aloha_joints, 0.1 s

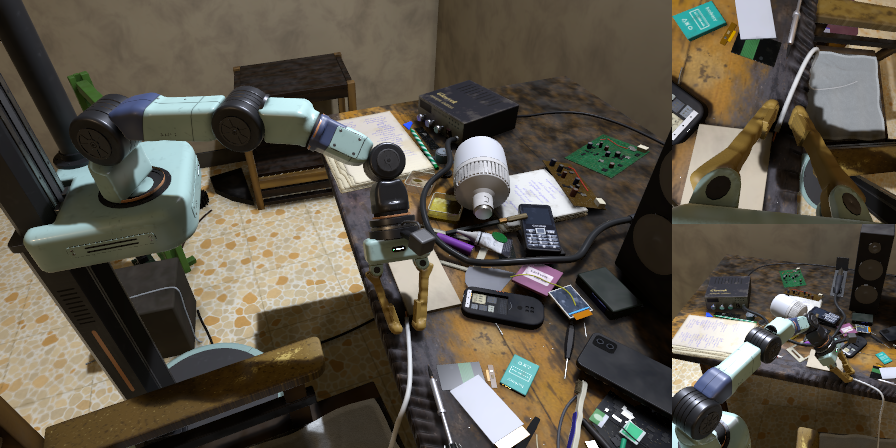R joints 22 77 40 -44 58 -85, 433 -294 18, -4 -62 -78, -100 8 -1, 16. Torso joints 636. Camera 299 -691 548, 10 76 -64, 98 -19 -8
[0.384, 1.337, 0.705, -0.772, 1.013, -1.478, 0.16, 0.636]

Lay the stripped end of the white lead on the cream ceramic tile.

[0.384, 1.352, 0.680, -0.763, 1.022, -1.490, 0.06, 0.636]
